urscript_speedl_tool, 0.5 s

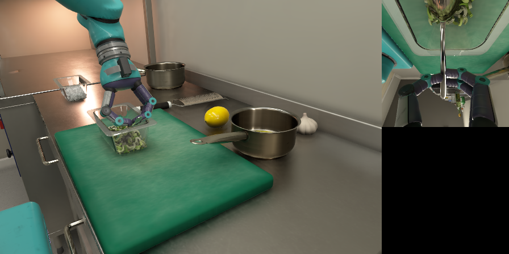R -111 201 473, 27 87 -42, 83 1 56, 3, tips 0 -11 109, 10 6 109, -10 6 109. Camera 1208, -1 40 92, 100 3 0

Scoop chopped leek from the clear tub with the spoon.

speedl(in_tool([0.064, 0.001, 0.001, -0.01, 0.29, 0.00]), a=5)
rq_move(255)
set_thumb([0.000, 0.000, 0.000])
set_index([0.000, 0.000, 0.000])
set_middle([0.000, 0.000, 0.000])
